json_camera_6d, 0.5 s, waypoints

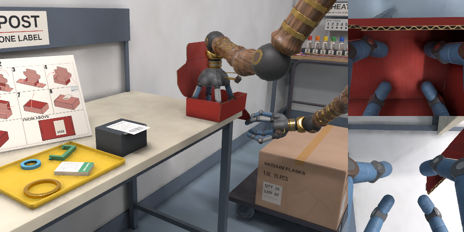R 374 54 1680, -91 6 40, 15 -87 47, 64, tips 0 -42 179, 41 0 179, 0 42 179, -42 0 179. L 161 -25 1442, -1 96 29, 15 29 -94, 79, tips 0 50 179, 49 -1 179, 0 -49 179, -50 1 179. Base. Camera 1264, 0 -96 -29
{"right": {"position": [0.374, 0.054, 1.680], "rotation": [-0.375, -0.494, -0.784, 0.150, -0.867, 0.474], "gripper": 0.064, "thumb": [0.000, -0.042, 0.179], "index": [0.041, 0.000, 0.179], "middle": [0.000, 0.042, 0.179], "ring": [-0.042, 0.000, 0.179]}, "left": {"position": [0.161, -0.025, 1.442], "rotation": [0.988, -0.038, 0.147, 0.152, 0.291, -0.945], "gripper": 0.079, "thumb": [0.000, 0.050, 0.179], "index": [0.049, -0.001, 0.179], "middle": [0.000, -0.049, 0.179], "ring": [-0.050, 0.001, 0.179]}, "base": [0.000, 0.000, 0.000]}

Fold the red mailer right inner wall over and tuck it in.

{"right": {"position": [0.388, -0.008, 1.698], "rotation": [-0.204, -0.463, -0.862, -0.049, -0.875, 0.482], "gripper": 0.064, "thumb": [0.000, -0.042, 0.179], "index": [0.042, 0.000, 0.179], "middle": [0.000, 0.042, 0.179], "ring": [-0.041, 0.000, 0.179]}, "left": {"position": [0.162, -0.015, 1.444], "rotation": [0.989, -0.039, 0.142, 0.147, 0.291, -0.945], "gripper": 0.082, "thumb": [0.000, 0.050, 0.179], "index": [0.055, 0.003, 0.181], "middle": [0.001, -0.052, 0.180], "ring": [-0.055, 0.001, 0.181]}, "base": [0.000, 0.000, 0.000]}
